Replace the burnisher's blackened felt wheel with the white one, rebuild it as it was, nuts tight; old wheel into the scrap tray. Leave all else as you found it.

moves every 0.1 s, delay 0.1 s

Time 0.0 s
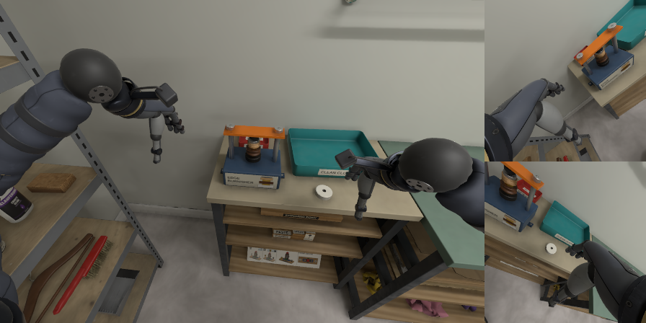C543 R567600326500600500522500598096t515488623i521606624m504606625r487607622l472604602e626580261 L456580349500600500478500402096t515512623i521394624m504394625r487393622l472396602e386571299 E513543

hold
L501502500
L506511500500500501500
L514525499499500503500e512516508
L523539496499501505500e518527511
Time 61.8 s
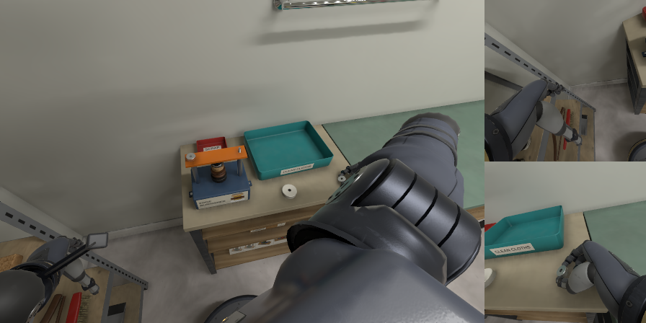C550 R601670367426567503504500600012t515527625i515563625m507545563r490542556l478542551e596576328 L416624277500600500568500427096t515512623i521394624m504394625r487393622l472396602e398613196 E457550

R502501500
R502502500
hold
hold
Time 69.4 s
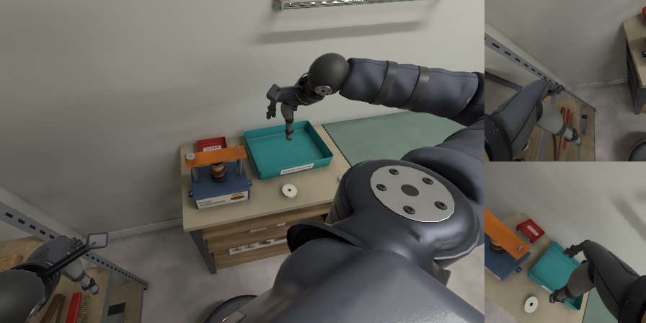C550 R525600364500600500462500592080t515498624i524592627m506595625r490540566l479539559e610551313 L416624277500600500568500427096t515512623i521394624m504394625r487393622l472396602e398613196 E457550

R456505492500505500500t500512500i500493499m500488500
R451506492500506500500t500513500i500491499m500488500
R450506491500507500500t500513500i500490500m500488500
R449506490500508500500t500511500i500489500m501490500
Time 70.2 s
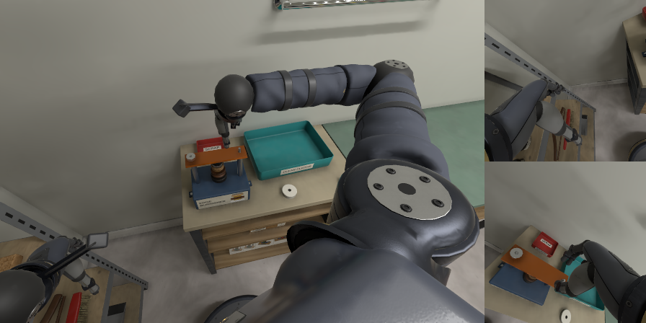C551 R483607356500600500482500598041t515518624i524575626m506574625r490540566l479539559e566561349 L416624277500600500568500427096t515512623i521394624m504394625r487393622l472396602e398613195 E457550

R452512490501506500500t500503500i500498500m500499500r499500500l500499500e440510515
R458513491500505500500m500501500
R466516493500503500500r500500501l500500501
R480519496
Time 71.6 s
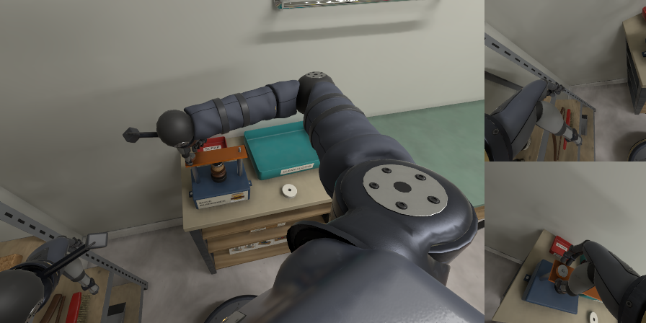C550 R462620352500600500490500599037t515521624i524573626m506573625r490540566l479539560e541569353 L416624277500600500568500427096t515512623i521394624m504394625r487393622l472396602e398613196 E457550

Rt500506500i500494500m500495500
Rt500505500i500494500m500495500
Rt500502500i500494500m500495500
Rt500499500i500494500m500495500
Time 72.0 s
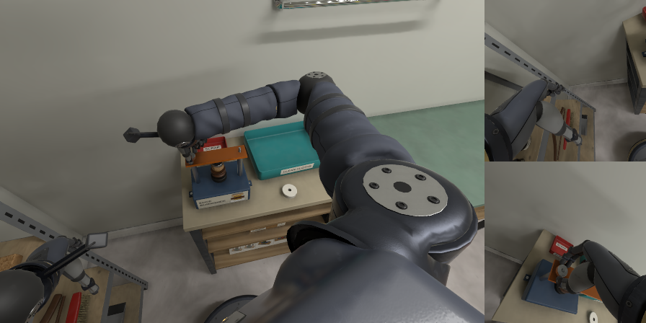C550 R462620352500600500490500599025t515527625i524566626m506567625r490540566l479539560e541569353 L416624277500600500568500427096t515512623i521394624m504394625r487393622l472396602e398613196 E457550

Ri500499499m500495500
Rt500504499i499496499m500499500
Rt501514497i499493498m500497498r500501498l500500498
Rt501520495i498490498m500494497r500500497
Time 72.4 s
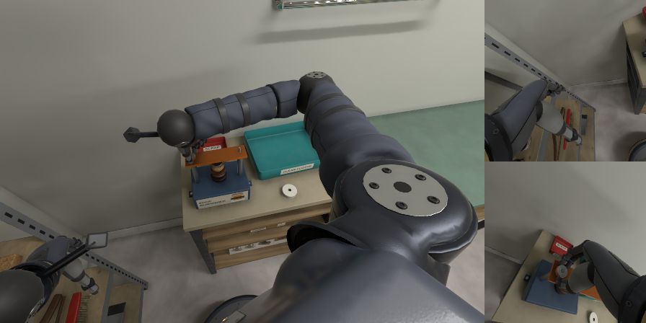C551 R462620353500600500490500600022t515526625i524564626m506563626r490540566l479539560e541569353 L416624277500600500568500427096t515512623i521394624m504394625r487393622l472396602e398613196 E457550

R500500499500497500500i499490497l501500497
R500500500500487500500i498489497m500493497r500500497
R500500501500478500500r500500497l501501497
R500500500500474500500r500500497e525492499
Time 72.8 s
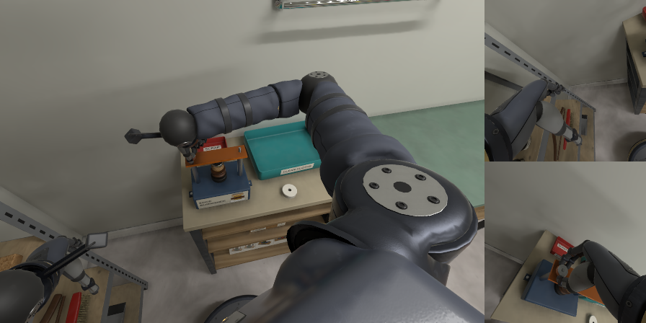C550 R462620352500600500477500597020t515528625i524563626m506563625r490540563l479539557e546568353 L416624277500600500568500427096t515512623i521394624m504394625r487393622l472396602e398613196 E457550

R501500500500474500500t502518494r500500497l500500498
R500500500500474500500t502520494i498488496m499492497r500500497l500500498
R500500500500474500500t502523492i498486495m499491496l500500498
R501500500500474500500m499490496r500501497l500501498
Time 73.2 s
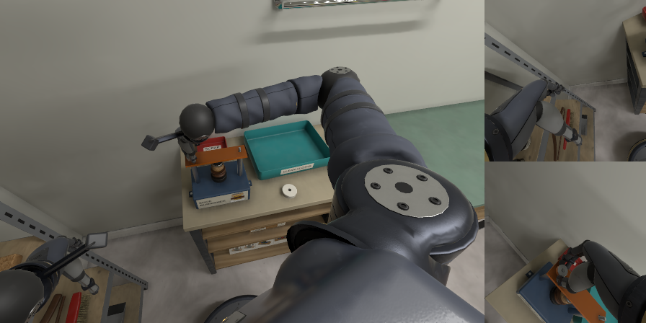C550 R462620352500600500441500581020t515529624i524563626m506563625r490540559l479540554e556565352 L416624277500600500568500427096t515512623i521394624m504394625r487393622l472396602e398613196 E457550

R500500501500474501500l500501498
R500500501500474501500
R500499500500477500500r499501499l500501499e512493497
R500499501500487500500
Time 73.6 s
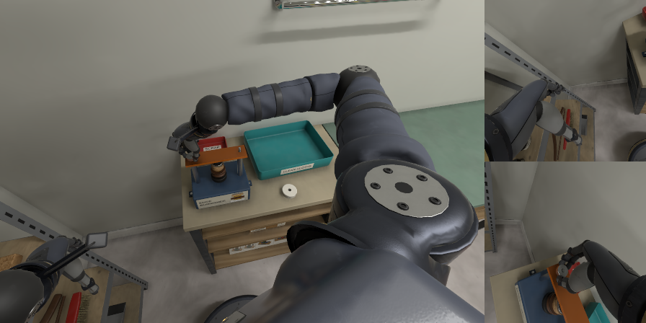C550 R462620353500600500417500556019t515529624i524563626m505562625r490541557l478541552e562564351 L416624277500600500568500427096t515512623i521394624m504394625r487393622l472396602e398613196 E457550

hold
Rr500502499
hold
Rt502516496i498491498m500494498r500501500
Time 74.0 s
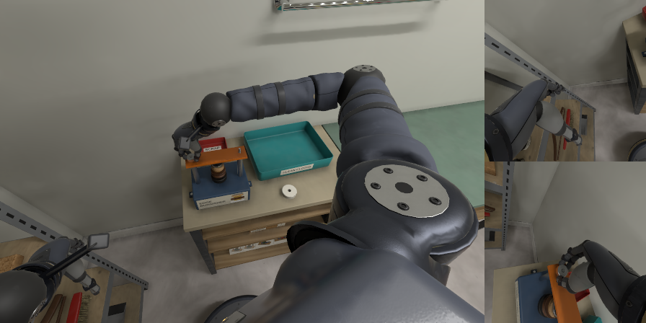C550 R462621353499600500411499546020t515528625i524564626m505563625r490543556l478542551e564563350 L416625277500600500568500427096t515512623i521394624m504394625r487393622l472396602e398613195 E457550

Rt500504499i500498499m500499499r500499500
R500500500t500499500i500501500m500501500
Rt500498500i500502500m500502500r500499500
Rt500497500i500503500m500504500
Rt500495500i500507500m500506500r500499501l500500501
Rt500494499i499507499m500507500r500500504l501498503
Rt500497500r500499503l501497503
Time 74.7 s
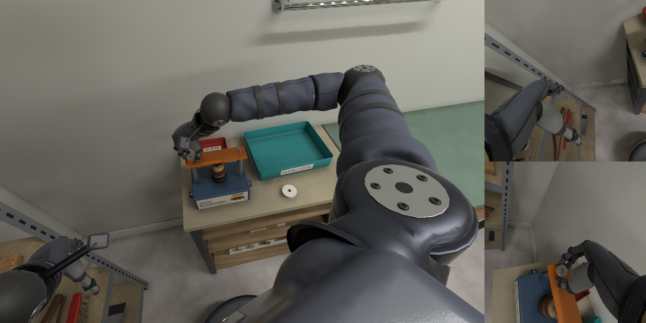C550 R462621353500600500411499546030t515523625i525569626m505568625r490541557l478542552e564563350 L416625277500600500568500427096t515512623i521394624m504394625r487393622l472396602e398613195 E457550

Rm501503501r500499507l501497504
Rm501501500r500499505l500499505
R506500502
R521500510i500499500r500500502
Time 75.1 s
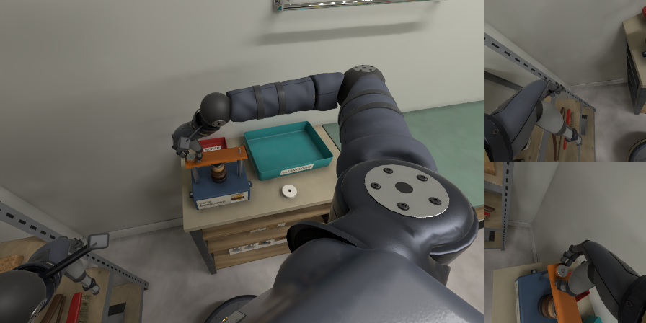C550 R462621353500600500411499546036t515521625i524573625m506572625r490540563l479538556e564563350 L416625277500600500568500427096t515512623i521394624m504394625r487393622l472396602e398613195 E457550

R525500507r500500502l500500502
R503500476
R476500456
R457500470i501487500e453507514
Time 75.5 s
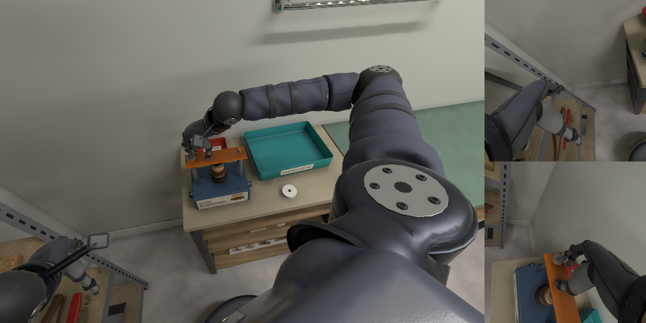C551 R465621350499600501412499547043t515521625i523584626m505575626r490540566l478539560e564564348 L416625276500600500568500427096t515512623i521394624m504394625r487393622l472396602e398613194 E457550

R462500503499498499500i500491500e462502510
R493497541i500499500e498496501
R525499550e526491494
R545500527
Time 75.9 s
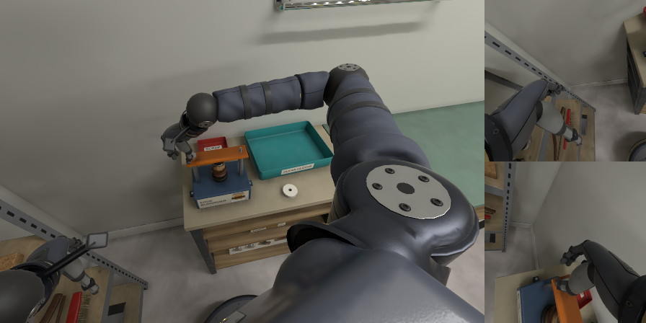C550 R457620356500600499411500546036t529520625i523570626m506572625r490540566l478539560e562562352 L417624277500600501568500427096t515512623i521394624m504394625r487393622l472396602e400613197 E457550

R542501496t485506500
R507502457t494504499
R473500448t498501499
R452499467t498500500
